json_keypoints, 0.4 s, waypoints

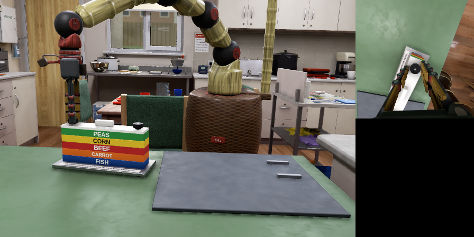R 682 -414 159, 0 1 -100, -88 -47 0, 37. Base. Camera 1574 144 363, -95 -23 -20, -24 97 3
{"arm": {"points": [682.2, -415.0, 278.6, 707.8, -401.0, 158.7, 657.2, -427.8, 158.5]}, "base": [0.0, 0.0, 0.000]}

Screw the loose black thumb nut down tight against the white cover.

{"arm": {"points": [681.2, -415.2, 278.7, 697.9, -403.6, 158.9, 666.6, -425.8, 158.6]}, "base": [0.0, 0.1, 0.000]}
